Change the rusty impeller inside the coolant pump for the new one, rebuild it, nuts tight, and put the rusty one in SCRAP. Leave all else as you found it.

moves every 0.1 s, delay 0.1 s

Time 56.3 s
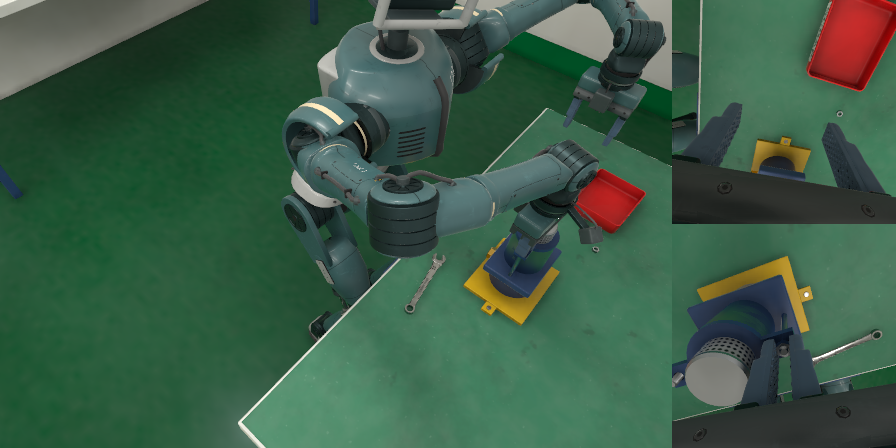C552 R588682379500600500443500418012e522617344 L634671446500600500574500433076e641625520

R500500499499438500500e501511495
R499500499499438500500
R499500499500439500500
R499500499500439500500
R499500499500439500500e501509497
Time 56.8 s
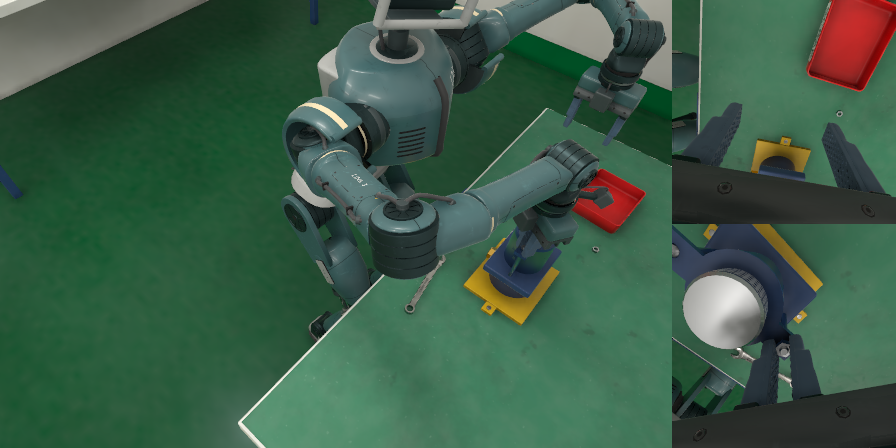C552 R588682380500600500547500412012e523624341 L634671446500600500574500433076e641625520

R499501499499439501500
R499501499499438500500
R499501499499438500500
R499501499499439501500
R499501499499439501500e501507498
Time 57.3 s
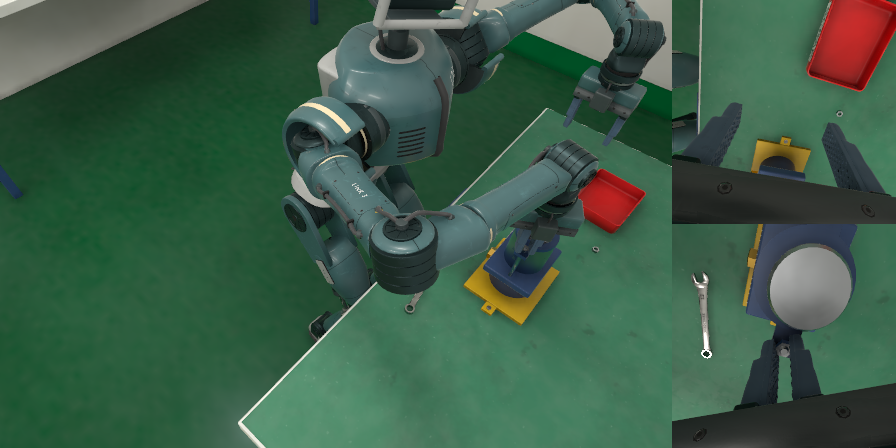C552 R588682380501600500600499501012e523629340 L634671446500600500574500433076e641625520

R500501499500439501500
R499501499500439501500
R499501499499439501500
R499501499499439500500e501506499
R500501499499438500500
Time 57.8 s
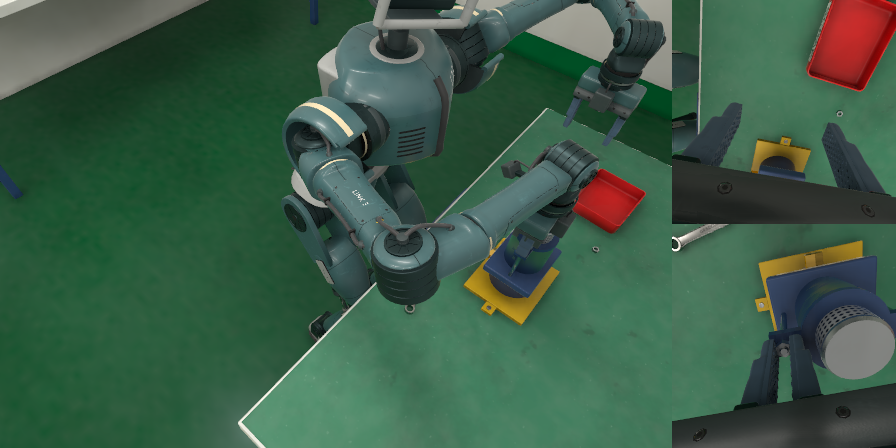C552 R588682380500600500546500589012e524633339 L634671446500600500574500433076e641625520

R500501499499442501500
R500501499499463501500
hold
R499501499500497500500
R499501499500500500500
